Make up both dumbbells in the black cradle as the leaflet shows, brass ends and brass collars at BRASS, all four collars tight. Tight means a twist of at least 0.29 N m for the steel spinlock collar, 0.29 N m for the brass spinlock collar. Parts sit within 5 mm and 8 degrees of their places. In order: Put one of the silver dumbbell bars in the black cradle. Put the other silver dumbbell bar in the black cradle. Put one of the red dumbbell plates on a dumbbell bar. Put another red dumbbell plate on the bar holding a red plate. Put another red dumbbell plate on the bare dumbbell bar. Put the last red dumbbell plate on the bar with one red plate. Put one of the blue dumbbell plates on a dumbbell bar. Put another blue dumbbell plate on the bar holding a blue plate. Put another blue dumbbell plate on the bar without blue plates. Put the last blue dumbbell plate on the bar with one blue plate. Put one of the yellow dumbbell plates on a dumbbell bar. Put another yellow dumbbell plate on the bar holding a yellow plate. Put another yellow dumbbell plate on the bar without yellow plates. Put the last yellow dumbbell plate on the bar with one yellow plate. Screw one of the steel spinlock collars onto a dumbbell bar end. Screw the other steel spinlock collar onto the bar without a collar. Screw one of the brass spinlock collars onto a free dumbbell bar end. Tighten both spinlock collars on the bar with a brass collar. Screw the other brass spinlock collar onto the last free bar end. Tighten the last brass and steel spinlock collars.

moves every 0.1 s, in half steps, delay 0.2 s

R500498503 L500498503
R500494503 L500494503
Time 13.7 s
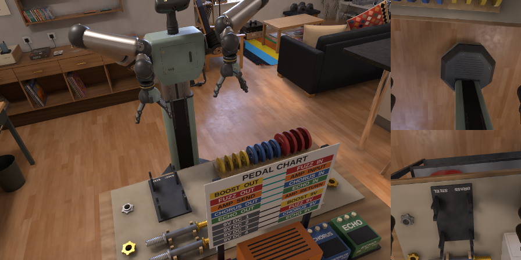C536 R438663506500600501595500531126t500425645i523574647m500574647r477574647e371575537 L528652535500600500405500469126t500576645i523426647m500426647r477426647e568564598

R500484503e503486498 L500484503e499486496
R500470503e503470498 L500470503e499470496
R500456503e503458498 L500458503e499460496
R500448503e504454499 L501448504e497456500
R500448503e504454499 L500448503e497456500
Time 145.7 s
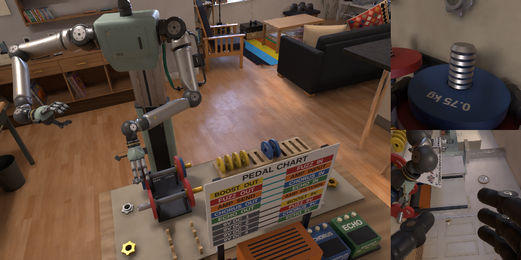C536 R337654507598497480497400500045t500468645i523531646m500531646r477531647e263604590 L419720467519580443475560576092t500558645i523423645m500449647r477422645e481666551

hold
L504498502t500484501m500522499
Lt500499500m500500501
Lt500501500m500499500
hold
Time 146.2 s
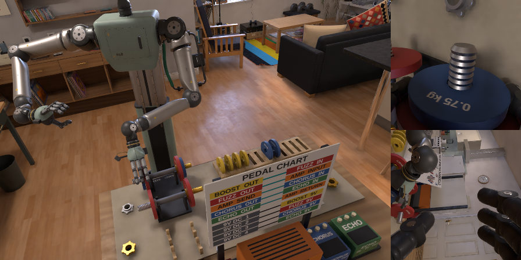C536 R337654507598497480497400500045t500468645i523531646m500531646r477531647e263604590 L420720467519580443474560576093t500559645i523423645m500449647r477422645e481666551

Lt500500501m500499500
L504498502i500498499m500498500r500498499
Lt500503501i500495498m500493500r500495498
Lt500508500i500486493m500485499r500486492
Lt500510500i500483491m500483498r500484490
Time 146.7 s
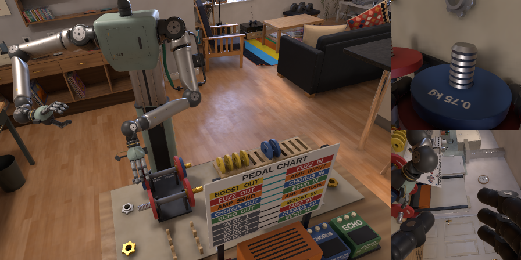C536 R337654507598497480497400501045t500468645i523531646m500531646r477531647e263604590 L420720467519580443474560576098t500563645i523422644m500447648r477421645e481666551

Lt500509499i500487491r500484489
Lt500506499i500489492m500498499r500488491
L501498504t500502500i500496496m500503501
L497488510t500498501i500493493m500503501r500496496
L492472519t500495500i500495496
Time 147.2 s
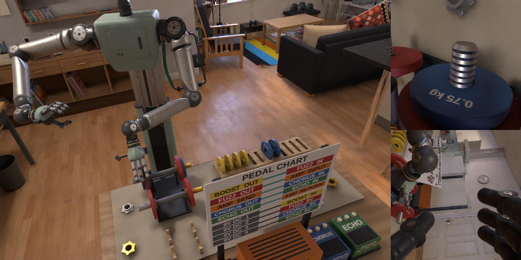C536 R337654507598497480497400501045t500468645i523531646m500531646r477531647e263604589 L420720467519580443474560576125t500574644i523403634m500431646r477401632e481666551

L492452526t500495500m500501500
L498434530t500496500r500499499
L509418528r500499500
L522406528
L545412526503500500500
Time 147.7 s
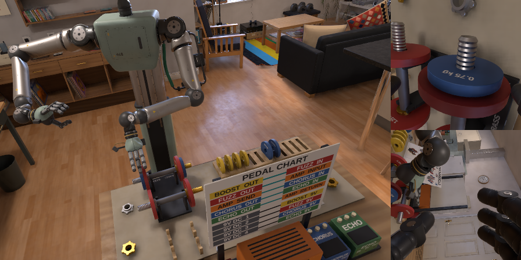C536 R337654507598497480497400501045t500468645i523531646m500531646r477531647e263604590 L418708473519580443475560576117t500569645i523397629m500434647r477398629e484663548

L574434521506500501500
L598460515507500502500
L610484511507500502500
L613496506507500502500e536524573
L611500505507500502500e519528574
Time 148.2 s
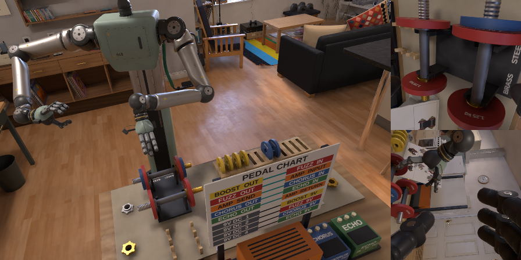C536 R337654507598497480497400500045t500468645i523531646m500531646r477531647e263604590 L433691477518582445474557578116t500568645i523397629m500434647r477397629e498661552

L612500504507498499500e503532579
L613502506507498499500e486536577
L613504508506500501500e470534572
L611508512507500502500
L610514518508500501500
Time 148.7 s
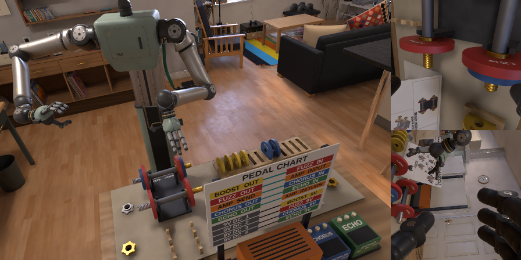C536 R337654507598497480497400500045t500468645i523531646m500531646r477531647e263604590 L466691479515587452473550582116t500568645i523397629m500434647r477397629e501670574

L610520524508498501500
L605524530508498501500
L601530535511500501500
L598534541511500501500
L597536544511498501500
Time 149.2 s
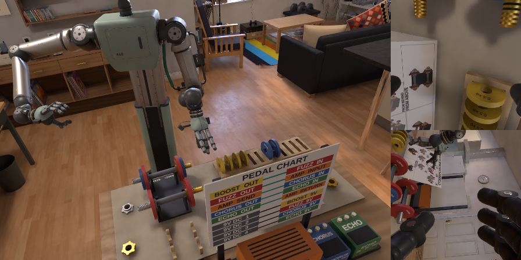C536 R337654507598497480497400501045t500468645i523531646m500531646r477531647e263604589 L492695485513590458472544586116t500568645i523397629m500434647r477397629e485678589

L596534545512498503500
L594530543512500503500
L599526542508500501500
L600522544
L598518545
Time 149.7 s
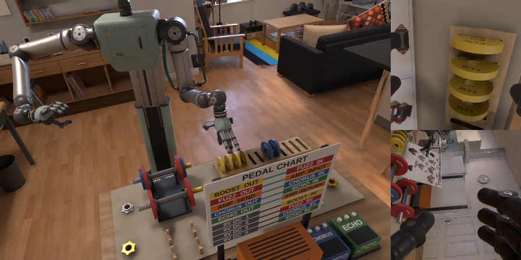C536 R337654507598497480497400501045t500468645i523531646m500531646r477531647e263604589 L520705498510595469471532590116t500568645i523397629m500434647r477397629e474680588

L598512545498500497500
L601510545
L603508544496498498500
L606508545
L600508544499500498500
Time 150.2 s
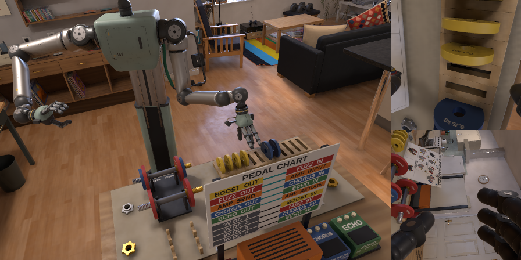C536 R337654507598497480497400501045t500468645i523531646m500531646r477531647e263604589 L547709509510594468471533590116t500568645i523397629m500434647r477397629e471678578

L588506538499500498500
L566504530
L542502521499498498500
L517500509
hold
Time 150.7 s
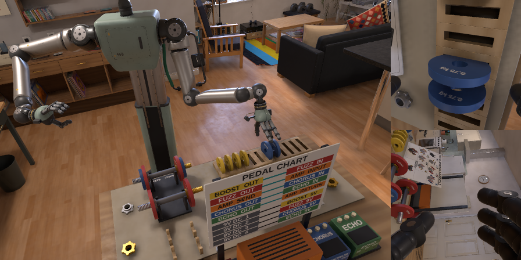C536 R337654507598497480497400501045t500468645i523531646m500531646r477531647e263604589 L570711519510594466471535589116t500568645i523397629m500434647r477397629e480674567

hold
hold
hold
hold
L500502503
hold
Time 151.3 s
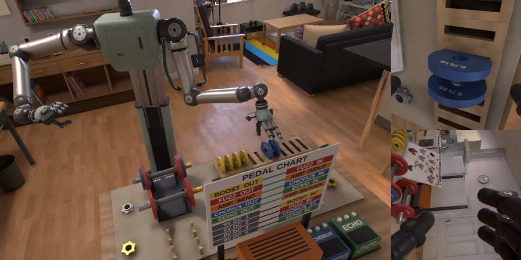C536 R337654507598497480497400501045t500468645i523531646m500531646r477531647e263604589 L571711519511593466471536589116t500568645i523397629m500434647r477397629e481674567

hold
hold
L504520495506500501500t500499500
L505544486510500503500t500494502i500502501m500510502r500501501
L506556482508500504500t500499500i500500499m500501500r500500499
L508558481507500502500t500497501i500500499m500505501r500500499
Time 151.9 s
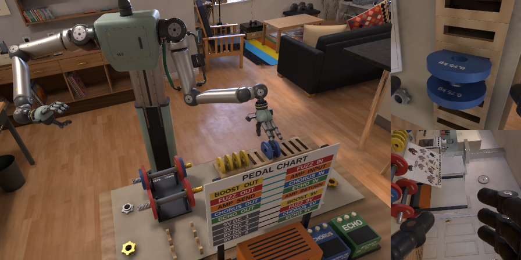C536 R337654507598497480497400501045t500468645i523531646m500531646r477531647e263604589 L570712519511594466471535589116t500568645i523397629m500434647r477397629e482674567

L508552484t500489502i500502502m500517502r500502502
L503544488t500501500i500499500m500499500r500498498
L501524494t500502498i500500501m500493498
L500508500t500505498i500499499m500489497r500496496
Lm500495498
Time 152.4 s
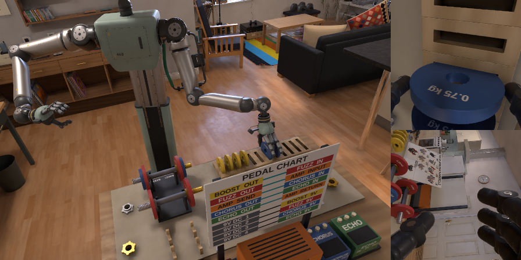C536 R337654506598497480497400500045t500468645i523531646m500531646r477531647e263604589 L572727514509596473470529591098t500561647i523399630m500446649r477401633e485672565

hold
Li500496497
Lt500496500i500496497m500502500
L501500502t500492500m500506500
L501502502t500489500m500509500
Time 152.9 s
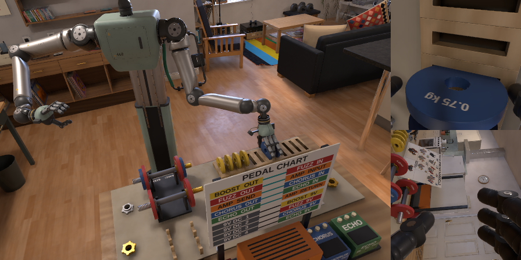C536 R337654507598497480497400501045t500468645i523531646m500531646r477531647e263604589 L572729514509596473470529591112t500565645i523400632m500436646r477401632e484672565

Lt500491500m500511500
Lt500503500m500511500
L502502499t500500501i500499499m500505501r500497497
Lt500491502i500501501m500517501r500499499
Lt500479502i500504503m500532499r500502501
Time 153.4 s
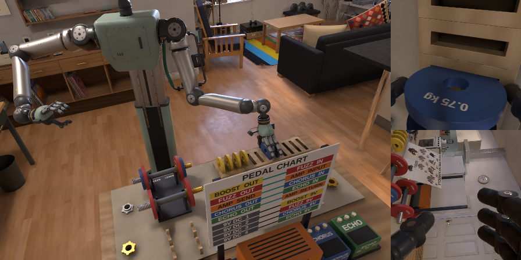C536 R337654507598497480497400501045t500468645i523531646m500531646r477531647e263604589 L572729514509596473470529591098t500560645i523399631m500445646r477401632e485672565

L500504503t500471501i500506505m500542495r500504503
L501504502t500471500i500507505r500505504
L501502502t500467498i500506505m500543492r500503502
L501486502i500507505r500502501
L500468503i500507504r500502501
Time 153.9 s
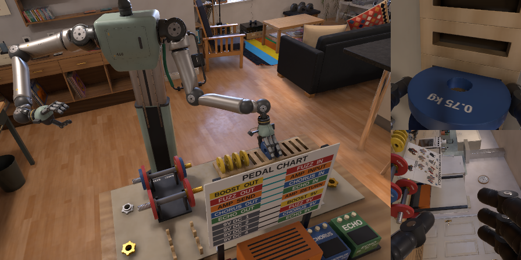C536 R337654507598497480497400501045t500468645i523531646m500531646r477531647e263604589 L572729513509596473470529591094t500561646i523405635m500449647r477408638e485672565

L501444504i500504503r500504502
L501428504i500504502m500544492r500505503
L494406502i500504502r500506503
L483398498i500502501r500505503
L455416487t500470499i500503501r500504502
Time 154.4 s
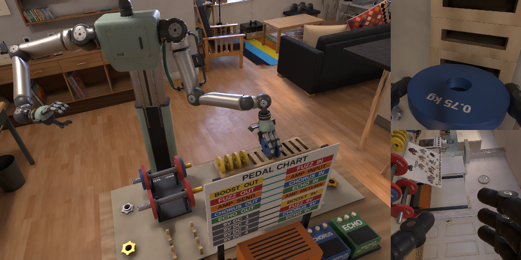C536 R337653506598497480497400500045t500468645i523531646m500531646r477531647e263604589 L572720513509596473470529591092t500558645i523412641m500449647r477413641e485673566

L424446478498502501500i500503502r500504502e485514529
L405474472e470518533
L398490470i500503501e464516535
L397496469i500501500m500544491r500502501e467514536
L397498469497500500500e473512536
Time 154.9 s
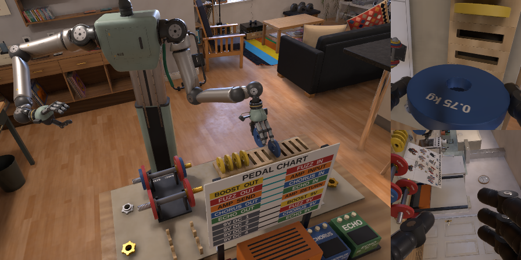C536 R337654506598497480497400500045t500468645i523531646m500531646r477531647e263604589 L558703509509596472471529591092t500558645i523418644m500449647r477420644e483676574

L398498470i500502501
L399498472
L401496470
L400498469498500501500
L403500466
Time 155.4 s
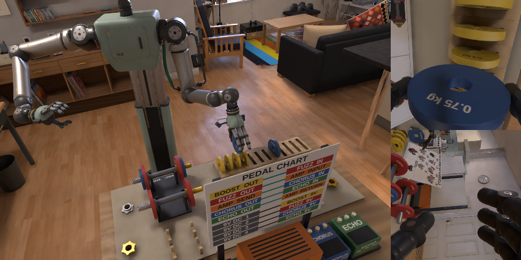C536 R337654507598497480497400501045t500468645i523531646m500531646r477531647e263604589 L530704500510595472471530591092t500558645i523421645m500449647r477421645e477679584

L402502462496500501500
L407510456488500497500
L416520451481500495500
L426528441474502492500
L438530429470500491500
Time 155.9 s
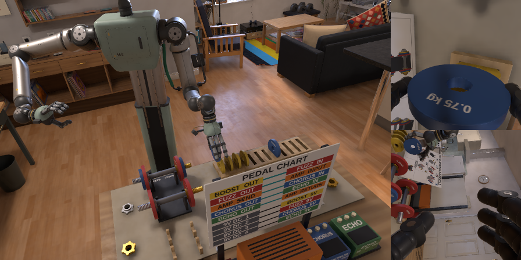C536 R337654506598497480497400500045t500468645i523531646m500531646r477531647e263604589 L503707489512594468471534589092t500558645i523421645m500449647r477421645e478679589

L462530418474500492500e415496465
L483528407481500495500e428490440
L505524402488500497500
L519518407490500497500
L521512426493502498500
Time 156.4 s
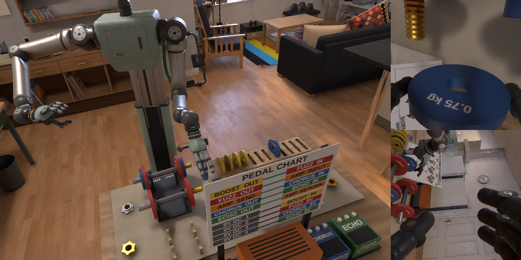C536 R337654507598497480497400501045t500468645i523531646m500531646r477531647e263604590 L489716468517584449474554580092t500559645i523422645m500449647r477421645e460679583

L516506449493502498500
L512498476
hold
hold
hold
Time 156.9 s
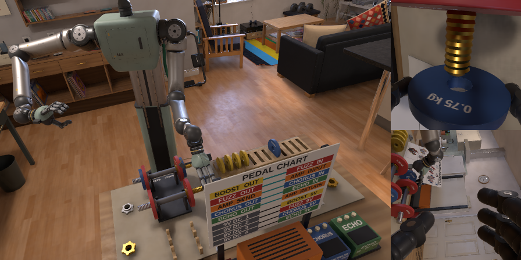C536 R337654506598497480497400500045t500468645i523531646m500531646r477531647e263603590 L492721450518581444475559577092t500559645i523422645m500449647r477421645e458675569

hold
hold
L503494500
hold
L502492503
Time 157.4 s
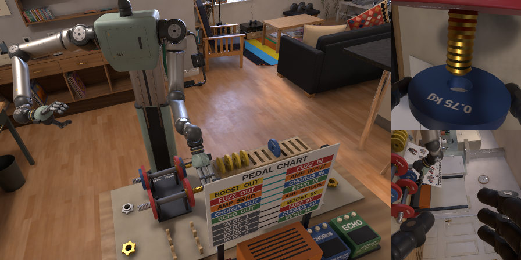C536 R337654506598497480497400500045t500468645i523531646m500531646r477531647e263604590 L492721450518581444475559577092t500559645i523422645m500449647r477421645e458675569

hold
hold
hold
L493494498500496500500
L485494497502494499500
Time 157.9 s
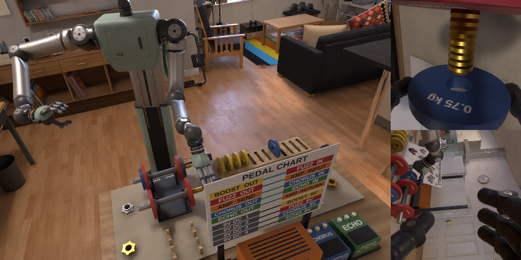C536 R337654506598497480497400500045t500468645i523531646m500531646r477531647e263604590 L492720450518581444475559577092t500559645i523422645m500449647r477421645e458675569

L485492497
L489494499
L490494500
L488494501
L490494500
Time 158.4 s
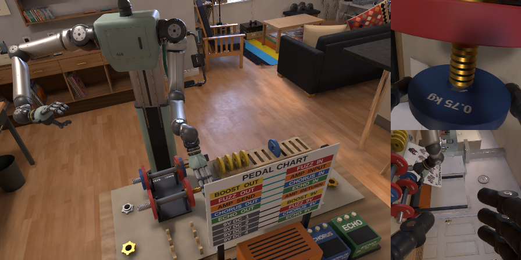C536 R337654506598497480497400500045t500468645i523531646m500531646r477531647e263604590 L490720449520581445473558577092t500559645i523422645m500449647r477421645e459675567

L487494500
L480494498
L472494494
L468494492
L465494491
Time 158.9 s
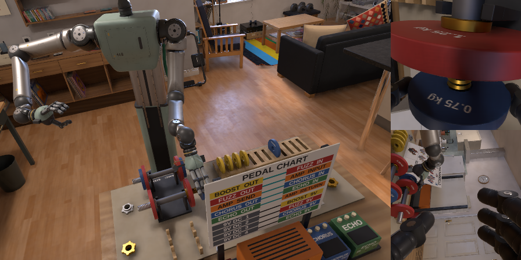C536 R337654506598497480497400500045t500468645i523531646m500531646r477531647e263604590 L485720447520581445474558577092t500559645i523422645m500449647r477421645e458674567

L468494492
L472494494
L484494499
hold
hold
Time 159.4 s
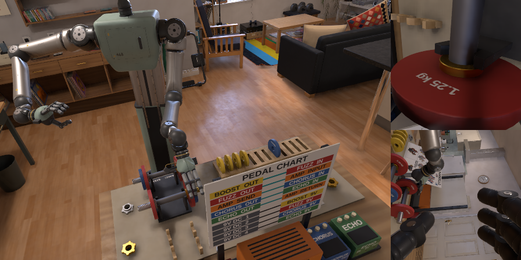C536 R337654506598497480497400500045t500468645i523531646m500531646r477531647e263604590 L477720445520581445474558577092t500559645i523422645m500449647r477421645e456673564

L497494502
L498498501t500476501m500533496
Lt500492501m500511500
Lt500501500m500499500
hold
Lm500499500
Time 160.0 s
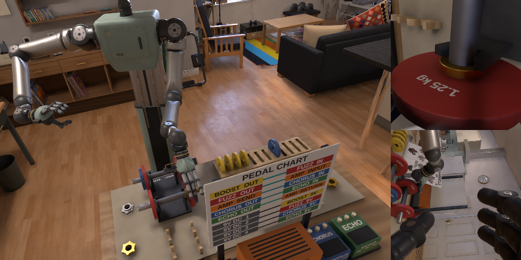C536 R337654507598497480497400501045t500468645i523531646m500531646r477531647e263604590 L477720444520581445474559577094t500560645i523422645m500449647r477421645e456673564

Lt500500501m500499500
Lt500502500m500497500
Lt500507501i500492496m500490500r500492496
Lt500510500i500486492m500483499r500486492
Lt500511499i500486492m500483498r500486492
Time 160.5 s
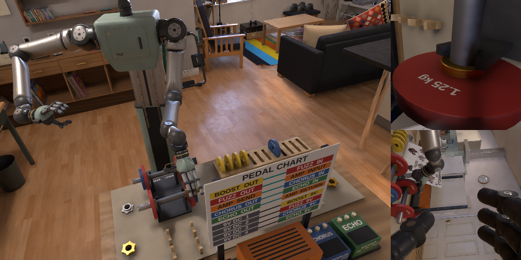C536 R337654507598497480497400501045t500468645i523531646m500531646r477531647e263604590 L477720444520581445474559577099t500563645i523421645m500447647r477421645e456673564

Lt500509499i500487491m500490499r500488492
Lt500506499i500490492m500499500r500491493
Li500492494m500504501
Lt500499500i500494495r500496497
Lt500496501
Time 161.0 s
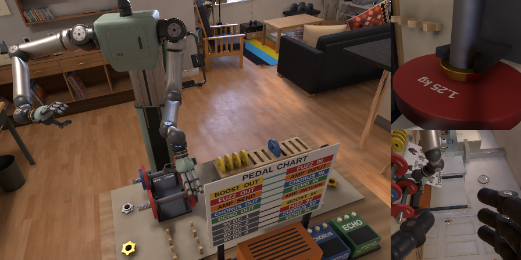C536 R337654507598497480497400501045t500468645i523531646m500531646r477531647e263604590 L476720444520581445474559577126t500577644i523402633m500430646r477404635e455673564

Lt500495501r500496497
Lr500496496
hold
Lt500499500r500497497
Lt500499500r500497498
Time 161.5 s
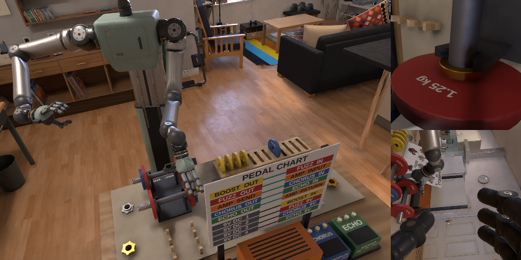C536 R337654507598497480497400501045t500468645i523531646m500531646r477531647e263604590 L476720444520581445474558577122t500572645i523398630m500433647r477400632e455673564

hold
Lt500499500r500497497
hold
Lt500499500
hold
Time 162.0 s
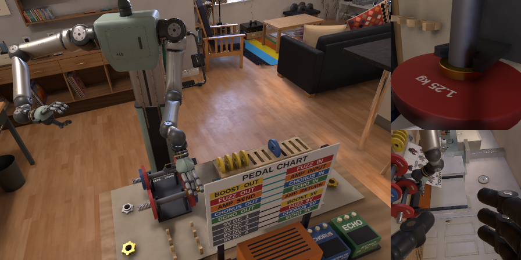C536 R337654507598497480497400501045t500468645i523531646m500531646r477531647e263604590 L476720444520581445474558577121t500571645i523398630m500433647r477398630e455673564

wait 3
L504496505
L511486514
L518476526
L516468543
L509460561t500499500
L509456577503500500500t500498500
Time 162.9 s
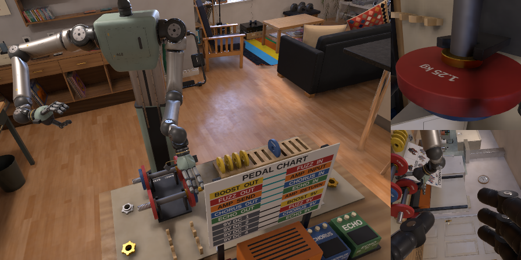C536 R337654506598497480497400500045t500468645i523531646m500531646r477531647e263604590 L477718446520581445474559577120t500571645i523398630m500433647r477397629e456674566

L515458587508500504500t500497500
L530472588519502508500
L545486587529502511500
L561494585533502513500
L573498580531502511500
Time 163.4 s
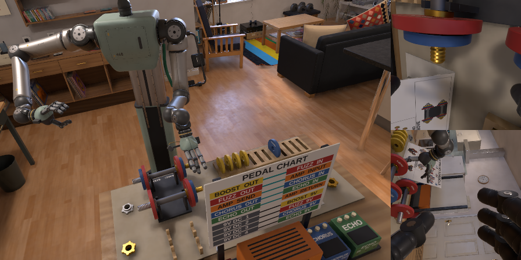C536 R337654507598497480497400501045t500468645i523531646m500531646r477531647e263604590 L482707467518585450473553580117t500568645i523398630m500433647r477397629e468678578

L580498574522502508500
L586500568514500505500
L591500556
L598502548503500500500
L600504544
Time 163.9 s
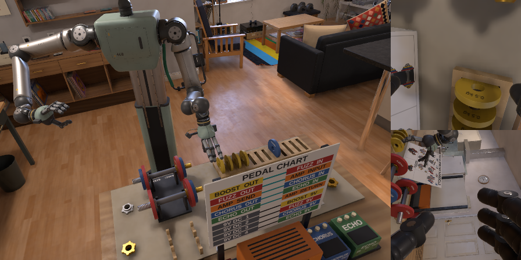C536 R337654507598497480497400501045t500468645i523531646m500531646r477531647e263604589 L500707488510595469471532590117t500568645i523398630m500433647r477397629e484678585

L603506541
L602504540
L600506541e503496478
L602504543e506494472
L600506544499498498500e501494469
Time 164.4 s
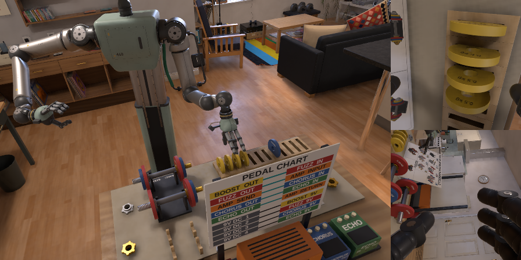C536 R337654507598497480497400500045t500468645i523531646m500531646r477531647e263604589 L524707499509595470471531590117t500568645i523398630m500433647r477397629e478679585

L597508544498498497500e503492462
L599506542498500497500
L599506542498500497500
L599508542
L596508542499498498500
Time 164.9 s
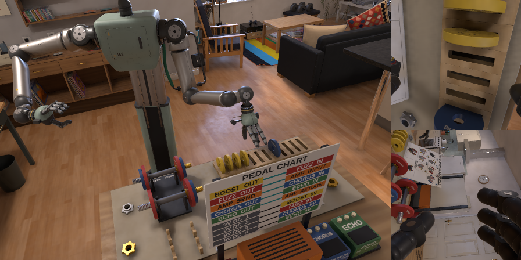C536 R337654507598497480497400501045t500468645i523531646m500531646r477531647e263604589 L551709510510594469471533590117t500568645i523398630m500433647r477397629e480676575

L593504542498498497500
L573504535
L550504525499500498500
L527500512
L509498505
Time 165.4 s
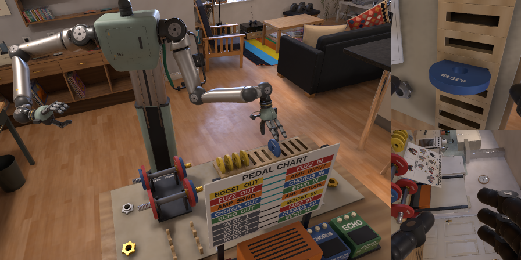C536 R337654507598497480497400501045t500468645i523531646m500531646r477531647e263604589 L578711521511593466471535589117t500568645i523398630m500433647r477397629e489671565

hold
hold
hold
hold
L498500501
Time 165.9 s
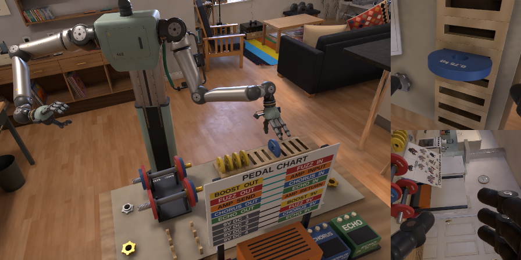C536 R337654507598497480497400500045t500468645i523531646m500531646r477531647e263604589 L581711522511593466471536589117t500568645i523398630m500433647r477397629e491670564

L497500502
hold
hold
hold
L504522495504500502500t500498500m500503500
L506544485510500503500t500494501i500501501m500510502r500502502
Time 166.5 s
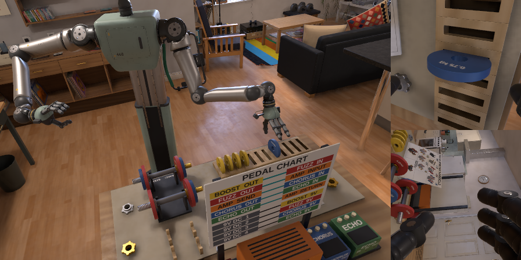C536 R337654507598497480497400501045t500468645i523531646m500531646r477531647e263604589 L581711522511593466471536589117t500568645i523398630m500433647r477397629e491670564

L508556481510500503500t500500499i500500499m500501500r500500501
L506560482507500502500t500497501i500501500m500506501
L505556486t500489502i500503503m500518501r500503503
L504542489t500501500i500498499m500497499r500500499
L501524494t500503499r500499499
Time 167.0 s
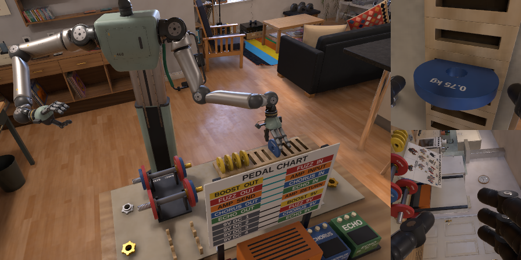C536 R337654507598497480497400500045t500468645i523531646m500531646r477531647e263604589 L582723519509596472470529591109t500565645i523399630m500439648r477397629e493668561

L500508500m500489498
Lm500495499
Lt500502499m500499499
Lt500496500m500502500
Lt500492500m500505500
L501500502t500489500m500508500
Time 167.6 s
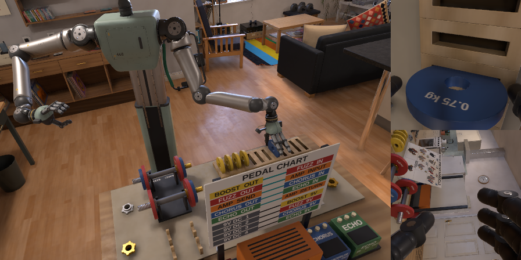C536 R337654507598497480497400501045t500468645i523531646m500531646r477531647e263604589 L582729517509596472470529591112t500565645i523397629m500436646r477398629e493667559

L501502502t500490500m500510500
Lt500503500m500511500
L502502499500500500500t500501501m500504501
Lt500492502i500502502m500516501r500503503
Lt500480502i500505504m500531499r500506505
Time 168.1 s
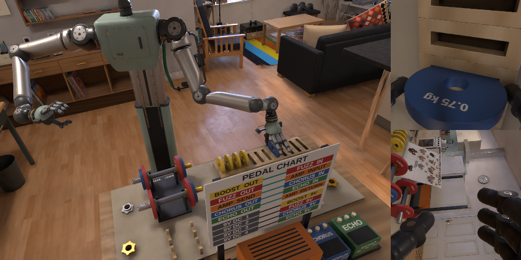C536 R337654507598497480497400501045t500468645i523531646m500531646r477531647e263604589 L582729517509596472470529591098t500561645i523397629m500445646r477398629e493667559

L500504503t500471500i500508506m500542494r500506505
Lt500471500i500507505r500506505
L501502502t500467498i500506505m500543492r500506505
L501486502i500507504r500506505
L500466503i500507504r500506504
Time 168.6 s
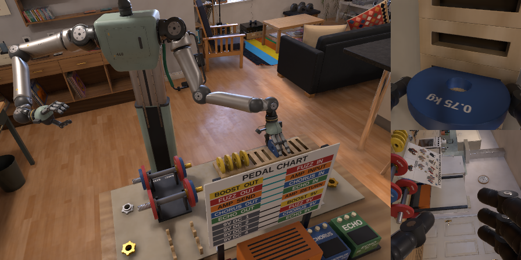C536 R337654507598497480497400501045t500468645i523531646m500531646r477531647e263604589 L582729517509596473470529591094t500560646i523405635m500448647r477403634e494666558

L500442503t500469498i500507504
L500424503i500507504m500544492
L494400502i500507504
L482392499i500507504
L452412487497500500500
